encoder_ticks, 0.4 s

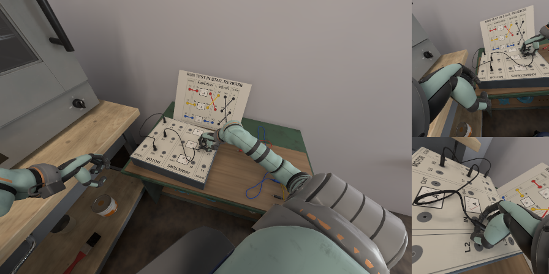R joints 6 45 0 118 67 -80 49, 446 -309 83, 0 24 -97, 100 2 0, 2, tips 16 28 90, 17 47 92, 6 38 52. L joints 46 42 -29 126 85 -91 79, 430 47 225, -20 -43 -88, -91 42 0, 11, tips 14 -22 90, 14 -57 92, 6 -36 62. Torso joints 217. Base. Head -36 41. Camera 142 -50 613, 50 -44 -75, -57 -81 9
2115,2558,2047,3396,2813,1141,2603,2,16,28,90,17,47,92,6,38,52,2567,2526,1715,3484,3012,1016,2946,11,14,-22,90,14,-57,92,6,-36,62,217,0,0,2048,1644,2516

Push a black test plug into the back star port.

2117,2562,2043,3388,2826,1148,2580,0,17,32,89,16,43,90,6,38,52,2567,2526,1715,3484,3012,1016,2946,11,14,-22,90,14,-56,91,6,-37,63,217,0,0,2048,1644,2516
